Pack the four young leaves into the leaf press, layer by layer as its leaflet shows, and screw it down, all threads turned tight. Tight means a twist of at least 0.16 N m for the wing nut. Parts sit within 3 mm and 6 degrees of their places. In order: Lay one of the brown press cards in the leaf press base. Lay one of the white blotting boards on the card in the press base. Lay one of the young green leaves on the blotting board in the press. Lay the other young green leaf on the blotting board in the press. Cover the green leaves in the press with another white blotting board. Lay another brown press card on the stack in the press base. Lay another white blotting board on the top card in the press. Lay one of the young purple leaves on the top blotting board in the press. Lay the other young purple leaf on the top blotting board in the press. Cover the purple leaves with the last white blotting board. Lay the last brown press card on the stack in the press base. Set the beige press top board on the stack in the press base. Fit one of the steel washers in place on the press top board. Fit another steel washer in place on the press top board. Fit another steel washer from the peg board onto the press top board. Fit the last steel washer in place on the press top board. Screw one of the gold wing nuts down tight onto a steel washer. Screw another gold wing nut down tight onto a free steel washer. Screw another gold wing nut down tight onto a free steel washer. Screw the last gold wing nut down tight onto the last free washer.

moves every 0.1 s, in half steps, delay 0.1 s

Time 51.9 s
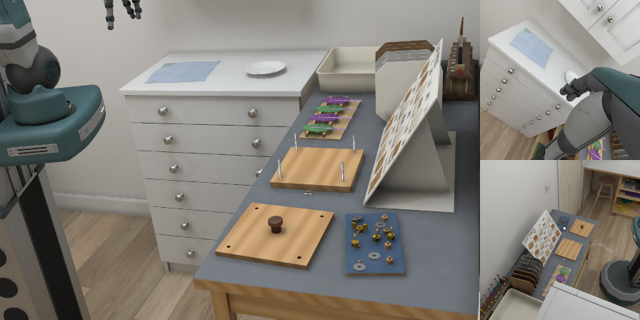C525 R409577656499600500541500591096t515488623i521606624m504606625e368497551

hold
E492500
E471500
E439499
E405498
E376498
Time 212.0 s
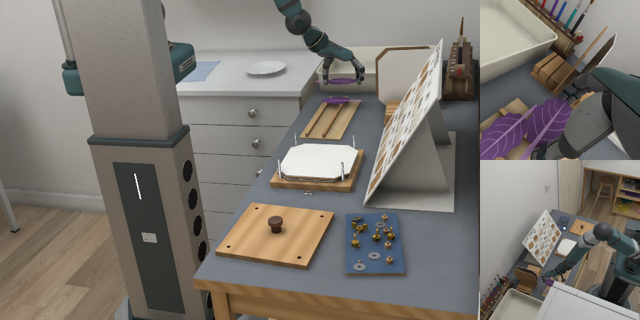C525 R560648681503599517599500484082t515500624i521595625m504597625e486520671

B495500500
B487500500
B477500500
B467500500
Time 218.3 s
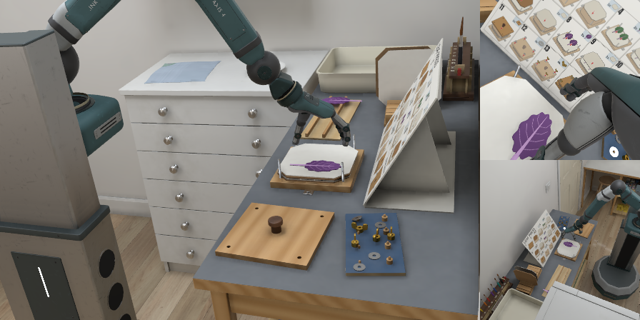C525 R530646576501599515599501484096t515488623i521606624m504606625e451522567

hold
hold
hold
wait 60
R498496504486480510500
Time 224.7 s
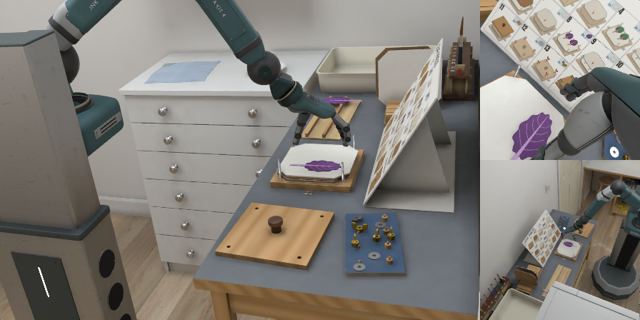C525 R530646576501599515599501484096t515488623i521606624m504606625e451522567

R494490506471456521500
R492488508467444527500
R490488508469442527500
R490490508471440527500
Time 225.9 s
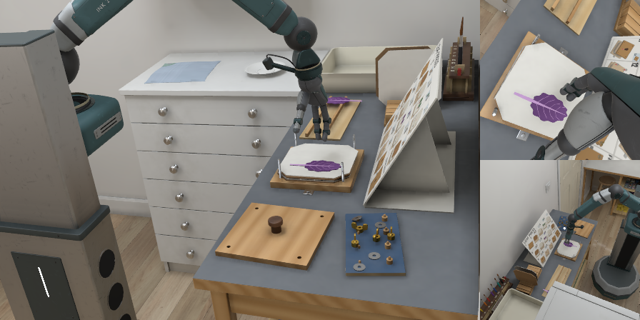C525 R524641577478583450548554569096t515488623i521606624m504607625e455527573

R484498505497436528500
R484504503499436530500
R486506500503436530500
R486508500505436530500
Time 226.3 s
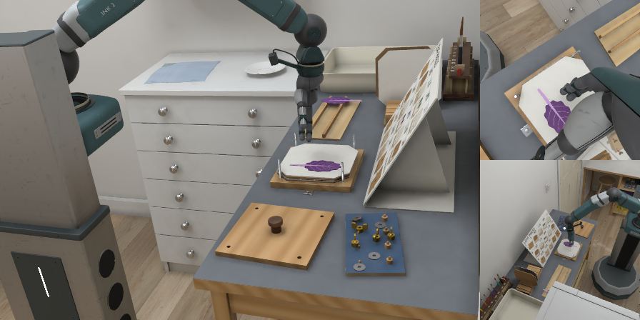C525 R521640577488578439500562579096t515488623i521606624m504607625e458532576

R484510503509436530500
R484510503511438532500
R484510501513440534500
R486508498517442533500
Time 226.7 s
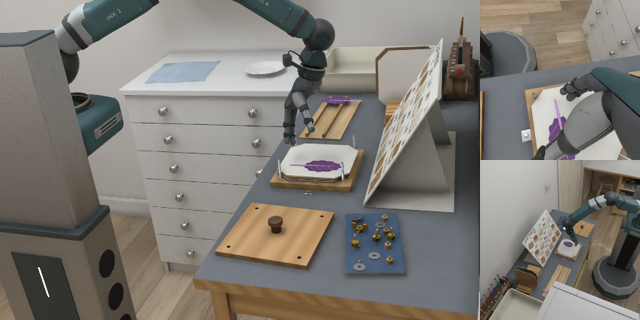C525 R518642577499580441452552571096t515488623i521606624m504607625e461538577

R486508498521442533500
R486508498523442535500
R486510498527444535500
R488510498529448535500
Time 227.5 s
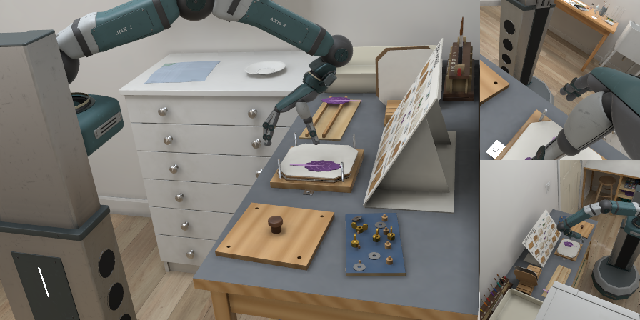C525 R513646577493596471402500522096t515488623i521606624m504607625e467555578

hold
hold
hold
hold
hold
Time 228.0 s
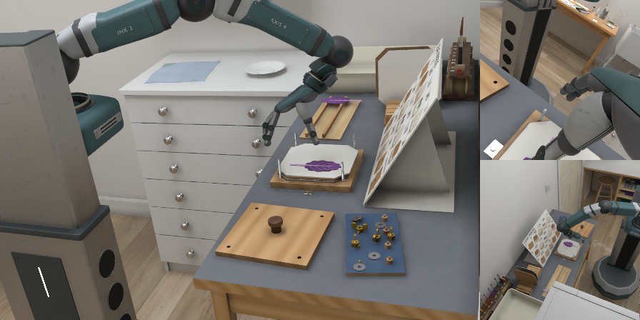C525 R513646578493596471402500521096t515488623i521606624m504607625e467555578

B502500500
B508500500
B518500500
B527500500
B535500500
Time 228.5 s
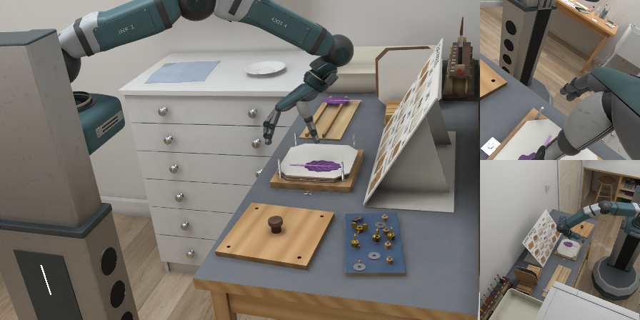C525 R514646580493596472402500521096t515488623i521606624m504607625e469555581

B543500500
B550500500
B556500500
B562500500
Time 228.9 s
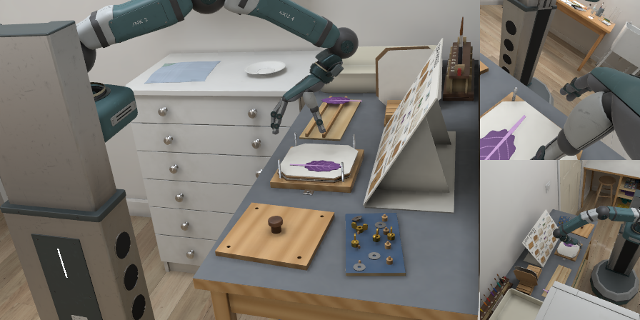C525 R520646596493596472402500521096t515488623i521606624m504607625e474555597

B566500500
B570500500
B572500500
B574500500
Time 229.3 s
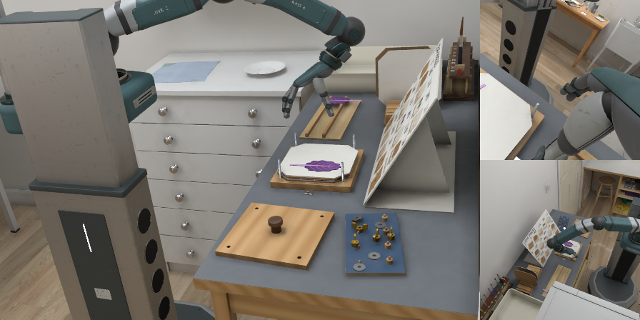C525 R529646622493596471402500521096t515488623i521606624m504607625e484555622

B574500500
B574500500
B571500500
B569500500
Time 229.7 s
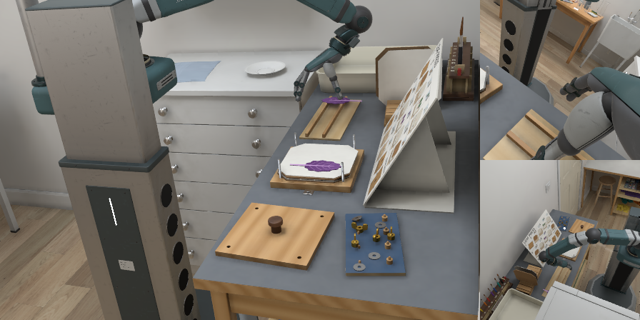C525 R539646651493596471402500521096t515488623i521606624m504607625e494555651

B565500500
B560500500
B554500500
B547500499
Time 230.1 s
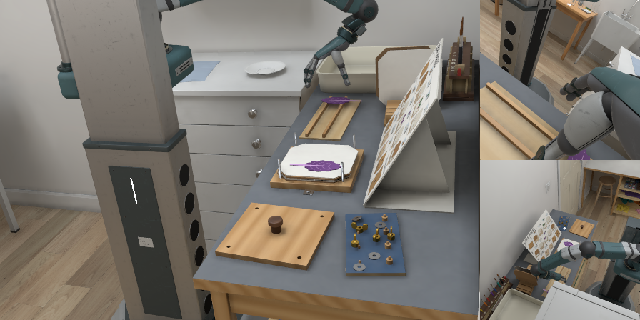C525 R549646677493596471402500521096t515488623i521606624m504607625e503555677

B540500499
B532500500
B524500500
B515500500
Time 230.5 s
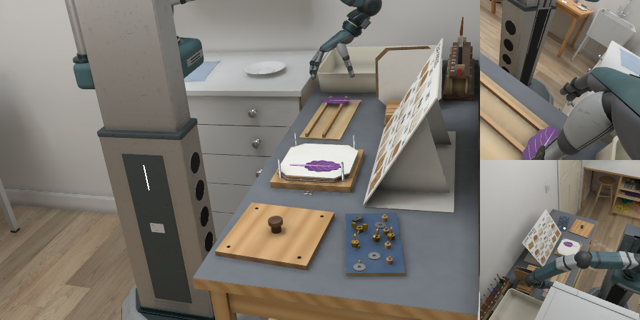C525 R555646693493596471402500522096t515488623i521606624m504607625e509555693

hold
hold
hold
B500500500
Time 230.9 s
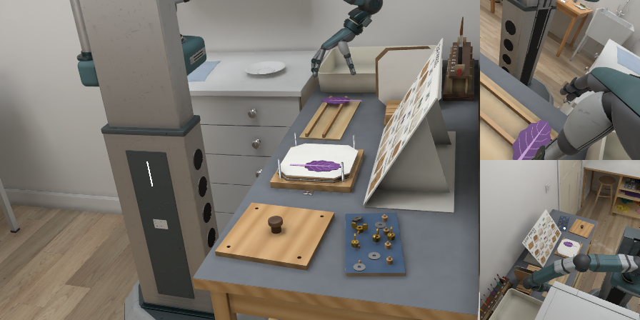C525 R556646696493596471402500522096t515488623i521606624m504607625e511555697

hold
hold
R502528500
R506552502
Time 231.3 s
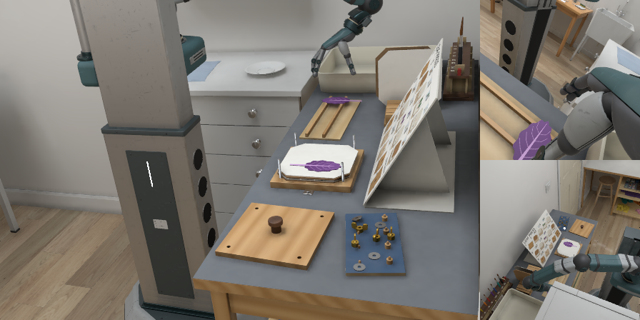C525 R556646696493596471402500522096t515488623i521606624m504607625e511555697

R506544502
R502516500
hold
hold
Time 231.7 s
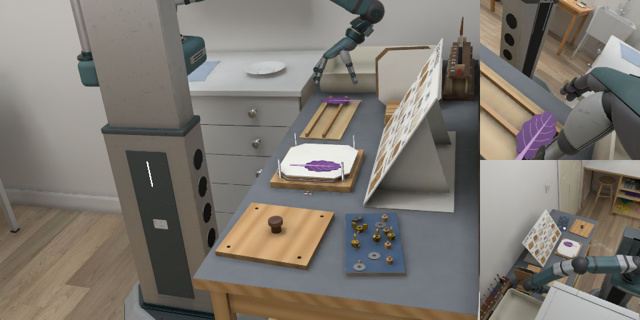C525 R557653696493596471402499522096t515488623i521606624m504607625e512561697

hold
hold
R500500502
hold
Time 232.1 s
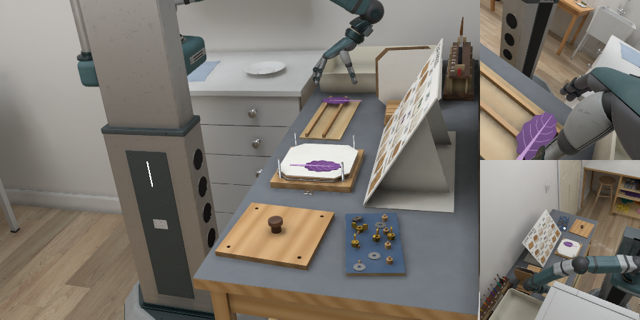C525 R557653696493596471402500522096t515488623i521606624m504607625e512561697

hold
hold
R500500500
hold
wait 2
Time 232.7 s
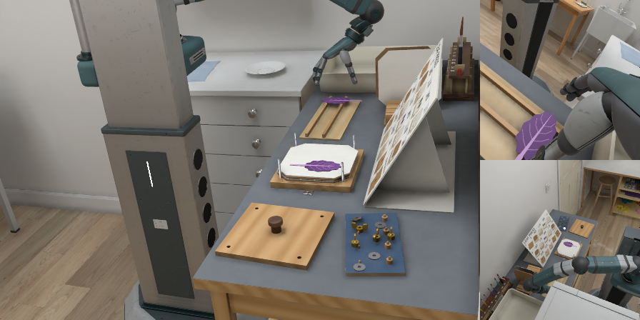C525 R557653696493596471402500522096t515488623i521606624m504607625e512561697

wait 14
R500526496
R498550494
R498558492502500500500
R498548494
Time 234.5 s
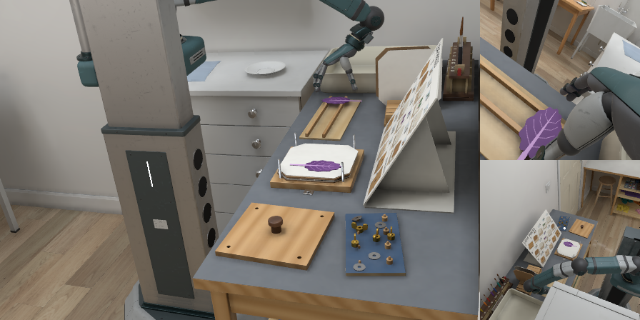C525 R557660696493596472402499522096t515488623i521606624m504607625e513565697

R498536496
R500526500
hold
hold
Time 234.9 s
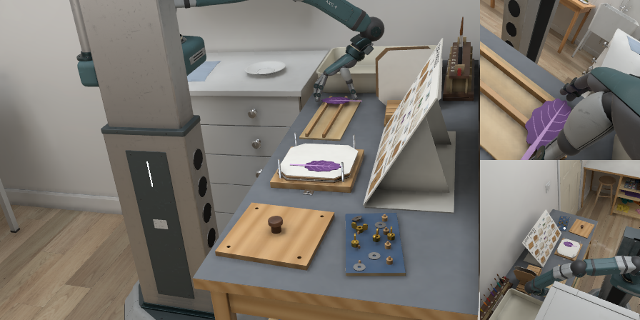C525 R556666695493596472402499522096t515488623i521606624m504607625e513571696

R498500500
Rt500507501i500492501m500495500
R500500500
Rm500495500
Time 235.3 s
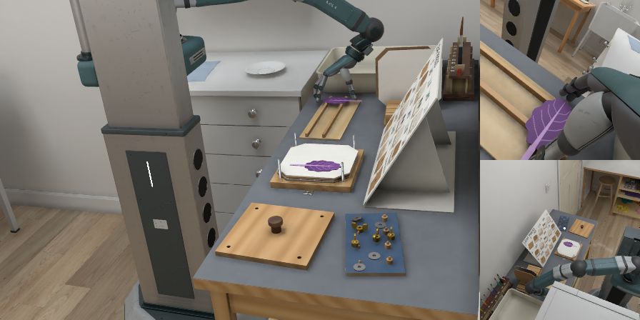C525 R556667695493596472402499522096t515490624i521604625m504606625e513571696

Rm500499500
Rt500503500i500498500m500499500
Rt500505500i500495500m500495500
Ri500496500
Rm500495500
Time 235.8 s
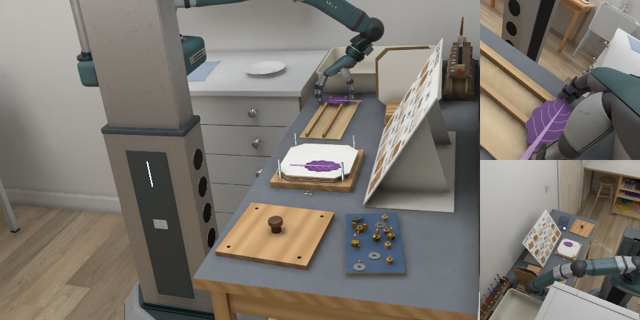C525 R556667695493596472402499522085t515498624i521595625m504600625e513571696

Rt500503500i500498500m500499500
Rm500501500
Rm500501500
Rt500503501
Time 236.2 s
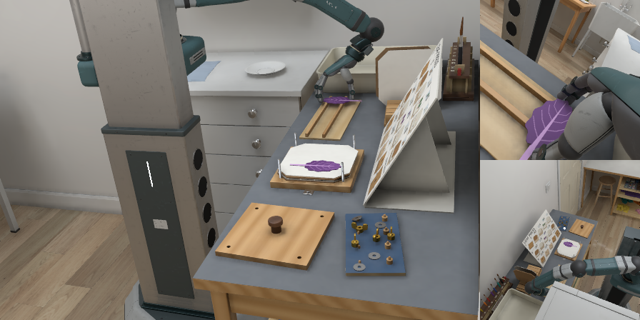C525 R556667695493596472402499522082t515499624i521594625m504598625e513571696

Rm500499500
hold
hold
R500490500
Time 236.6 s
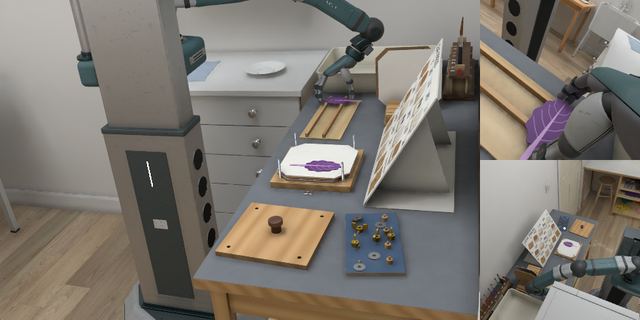C525 R556667695493596472402499522082t515499625i521594625m504598625e513571696

R500478500
R500450500
R500424500
R500410500
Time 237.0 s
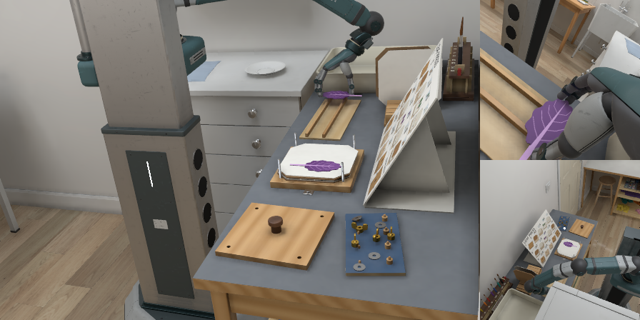C525 R557660695494596472402500522082t515499625i521594625m504598625e513567696

R500410500498502500500
R500422500490514492500
R502436502479528481500
R502462502473542473500
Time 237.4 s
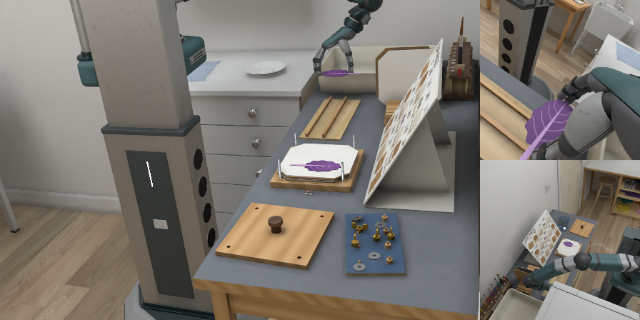C525 R557644695495595470403503525082t515499625i521594625m504598625e510553696

R504482502471550469500
R506494502471556467500
R506494502475558467500
R506494498479558467500
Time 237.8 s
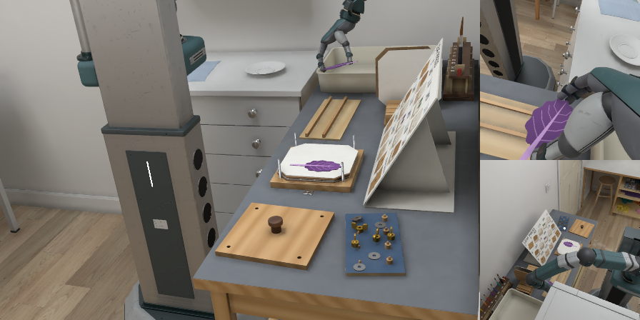C525 R558639695501587451420530552082t515499625i521594625m504598625e506542696

R506494498481560467500
R508494496485562469500
R508492496487564470500
R510492496491564470500
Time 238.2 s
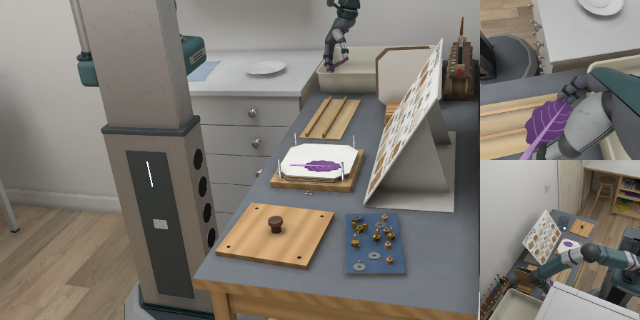C525 R559637695495579439464556575082t515499625i521594625m504598625e502534695

R510492496493564470500
R508496496497564470500
R508498496499566470500
R508502496503566472500
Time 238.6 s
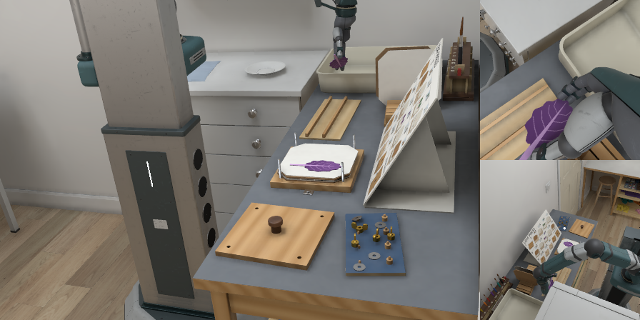C525 R560636694483579441513562578082t515499625i521594625m504598625e498527693

R508506494505566474500
R506512494507564474500
R506514494511564474500
R506516494513564474500
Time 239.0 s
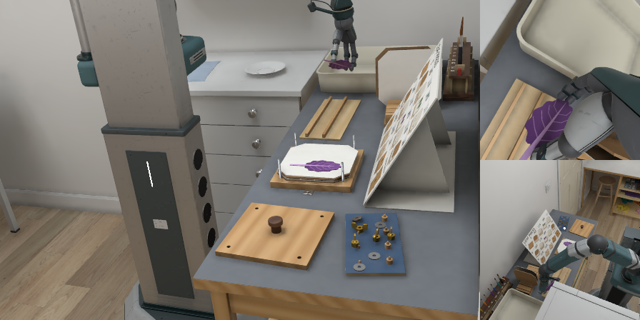C525 R562638693473585454558552563082t515499625i521594625m504598625e494522691

R506516494517564473500
R504518494519564473500
R504516494521564473500
R502516494525562473500
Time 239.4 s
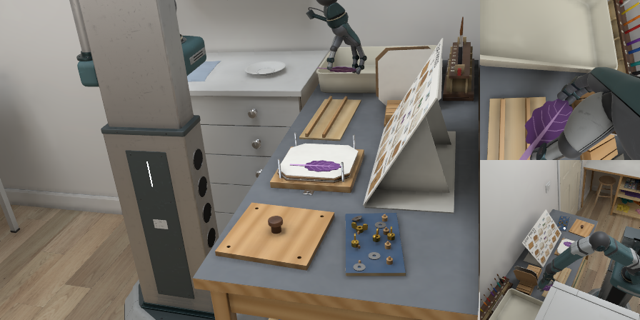C525 R563642693474594478589532533082t515499625i521594625m504598625e492519688

R502518492527560473500
R502518492529558473500
R500518492531558473500
R500516492535556473500
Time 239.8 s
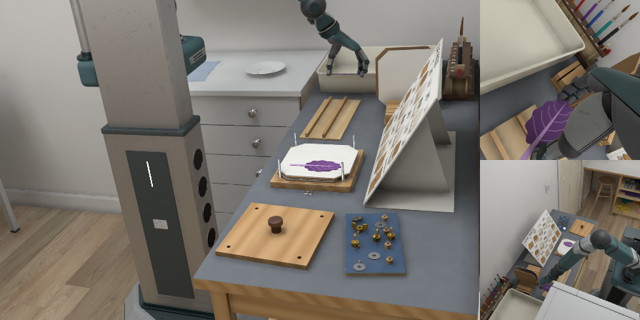C525 R564646692490599506599511495082t515499625i521594625m504598625e491518686

R500512492535550473500
R500506494523532483500
hold
hold
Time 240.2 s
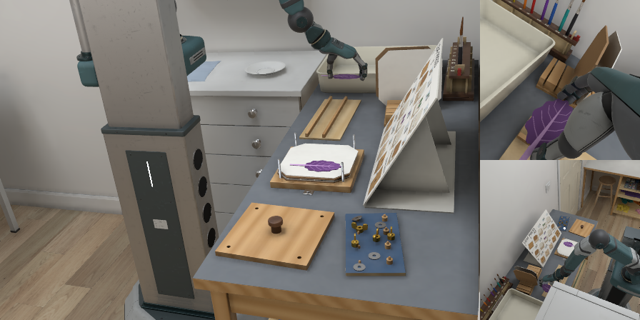C525 R565647692509596526594500467082t515499625i521594625m504598625e492519685

hold
B499500500
B493500500
B484500500
B475500500
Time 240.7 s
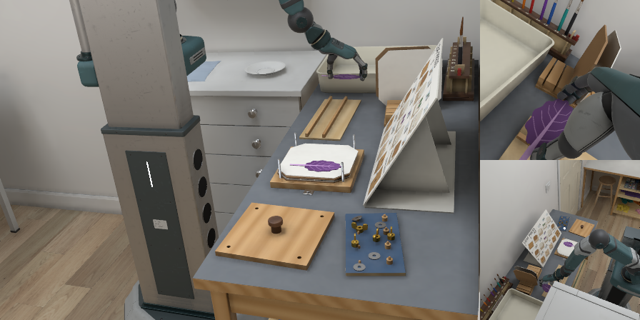C525 R564648691509596525594500467082t515499625i521594625m504598625e492519684

B467500500
B459500500
B452500500
B446500500
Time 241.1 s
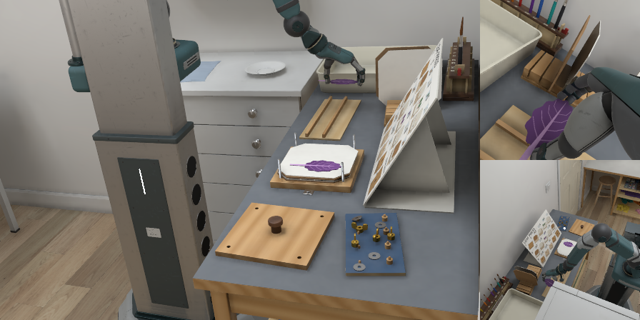C525 R560648679509596525594500467082t515499625i521594625m504598625e487519671

B440500500
B435500500
B431500500
B428500500
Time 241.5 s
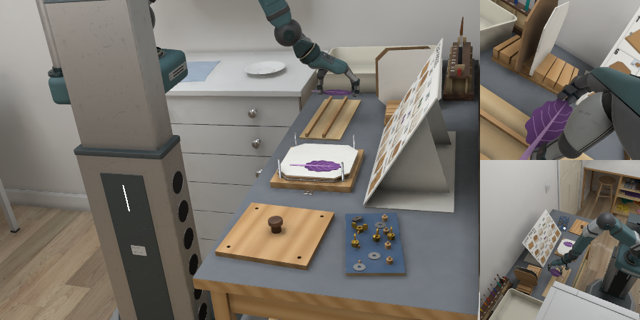C525 R553648659509596525594500467082t515499625i521594625m504598625e479519649

B426500500
B425500500
B425500500
B427500500
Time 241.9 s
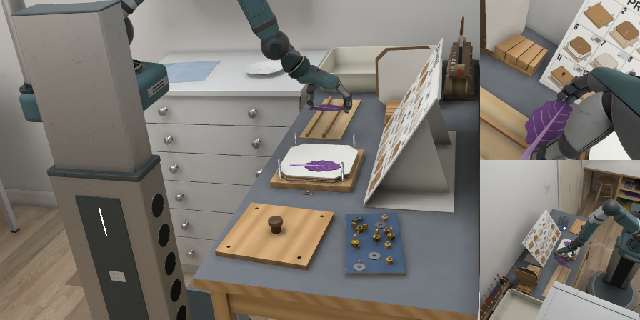C525 R541648628509596525594500467082t515499625i521594625m504598625e469519620

B430500499
R500500502 B433500499
B437500500
B442500500
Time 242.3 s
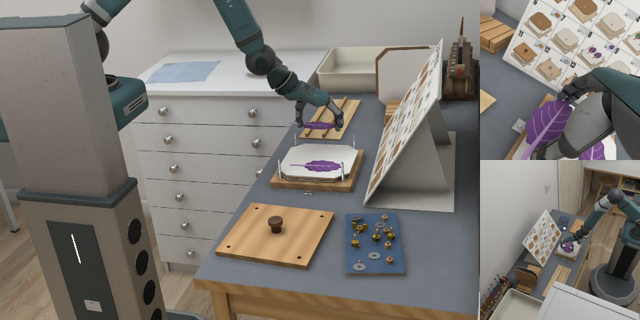C525 R532647603509596525594500467082t515499625i521594625m504598625e458519592

B448500500
B455500500
B463500500
B471500500
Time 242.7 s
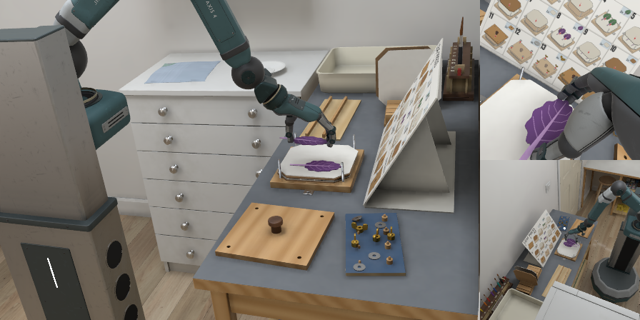C525 R523647579509596525594500467082t515499625i521594625m504598625e451519572

B479500500
B488500500
hold
hold
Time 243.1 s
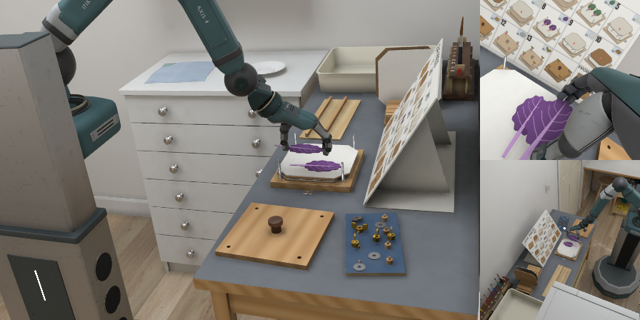C525 R520647570509596525594500467082t515499625i521594625m504598625e448519563

hold
hold
R521510529498492502500
R544524560498486504500
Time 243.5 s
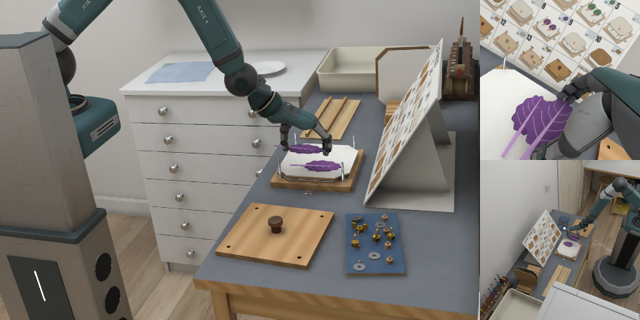C525 R520648570509596525594500467082t515499625i521594625m504598625e448519563

R557532576498482504500
R555530574498484504500
R551528570498484504500
R544528564498486502500
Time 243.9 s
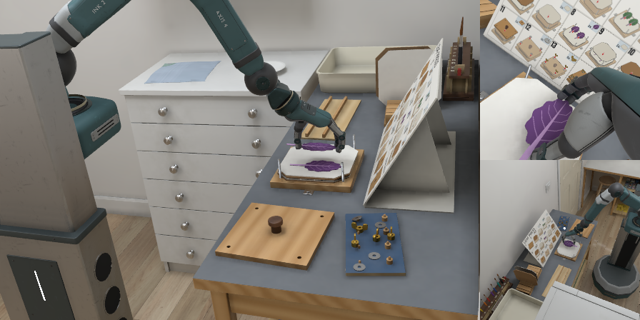C525 R530653583503597524597503478082t515499625i521594625m504598625e454527569

R530528543498490500500
R511526518
R500516502500500500500
R498506500t500502500
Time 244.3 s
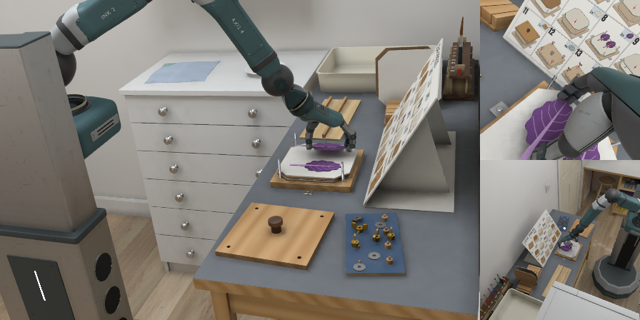C525 R537659592500597523599504485082t515499625i521594625m504598625e458535574

Rt500501500i500499500
Rt500499500i500501500m500501500
Rt500497500i500504500m500504500
Rt500495500i500506500m500506500
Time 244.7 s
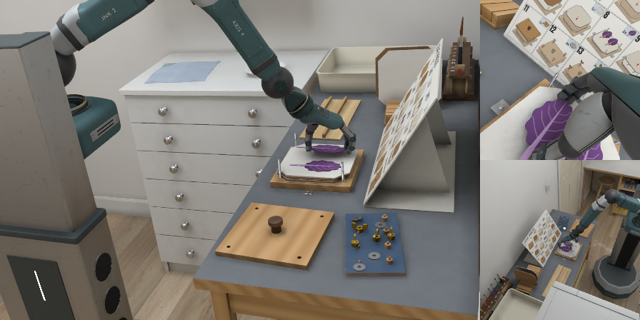C525 R536660592499597523599504484083t515499624i521594625m504598625e459535574

Rt500490499i500508500m500507500
hold
Ri500505499
hold
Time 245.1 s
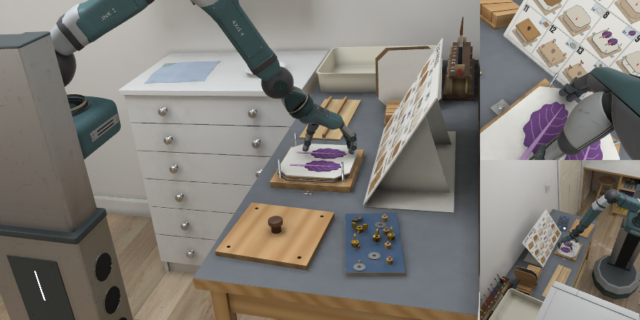C525 R536660592500597523599504484096t515489623i521603625m504606625e458535574

hold
hold
hold
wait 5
R500480500
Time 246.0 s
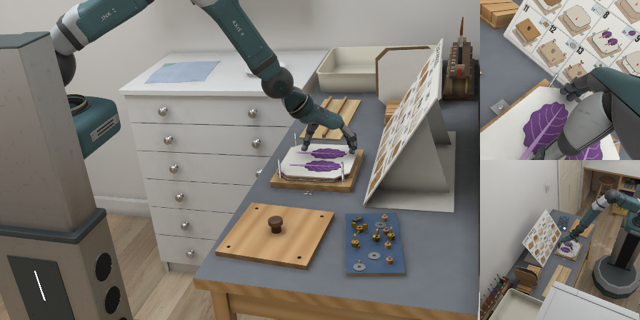C525 R536660592500597523599504484096t515488623i521606624m504606625e458535574

R500460500
R500436500
R500430500
R500450500
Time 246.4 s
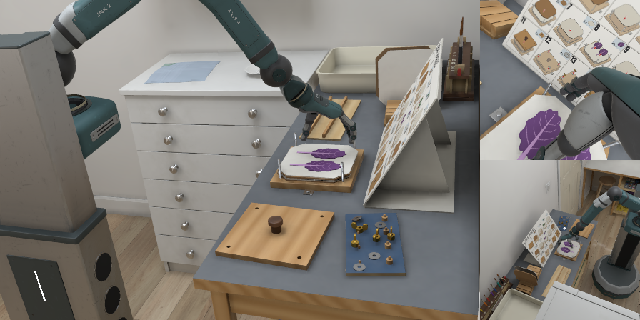C525 R537650592500597523599504484096t515488623i521606624m504606625e455530573

hold
hold
hold
hold
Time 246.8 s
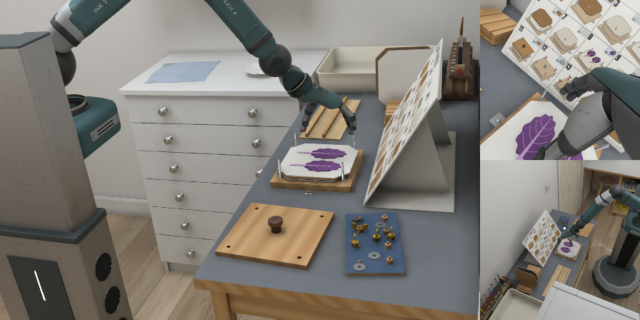C525 R536646592500597523599504484096t515488623i521606624m504606625e453526573

hold
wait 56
B503500500
B512500500
B525500500
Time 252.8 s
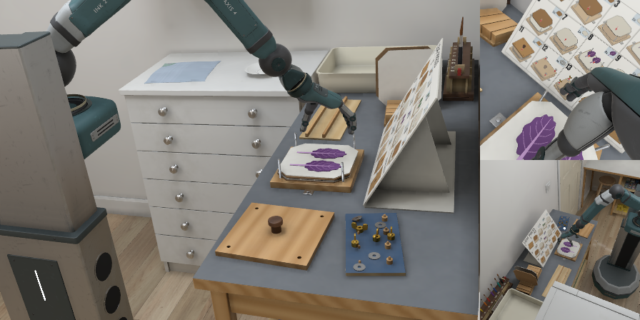C525 R537646593500597523599504484096t515488623i521606624m504606625e453526573

B539500500
B550500500
B558500500
B563500500
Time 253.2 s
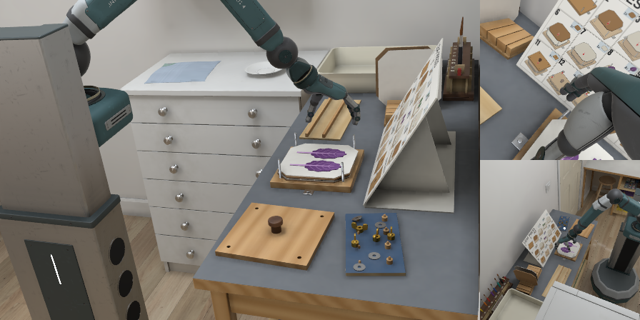C525 R542646609500597523599504484096t515488623i521606624m504606625e458526587

B566500500
B565500499
B561500499
B554500500
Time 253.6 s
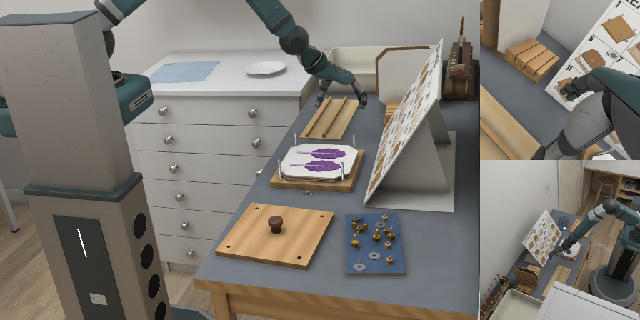C525 R552646634500597523599504484096t515488623i521606624m504606625e467526612

B544500500
B532500500
B518500500
hold
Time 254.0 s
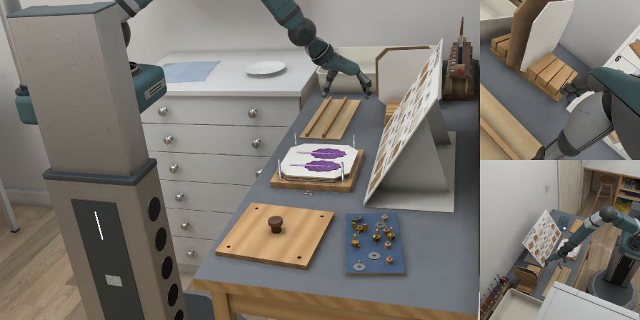C525 R558646650499597523599504484096t515488623i521606624m504606625e473526629

hold
hold
hold
hold
